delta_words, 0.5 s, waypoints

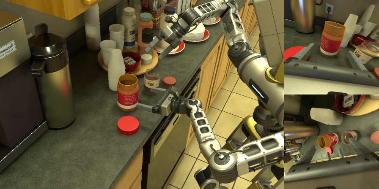R 80 725 1134, -66 73 -19, 53 63 57, 110. L 48 851 989, -86 17 47, 48 -1 88, 108. Camera 934, 2 64 76, 100 -3 0

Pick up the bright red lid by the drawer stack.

R left 73 down 12 near 158 tipaway 17 ccw 24 tipright 16 L right 0
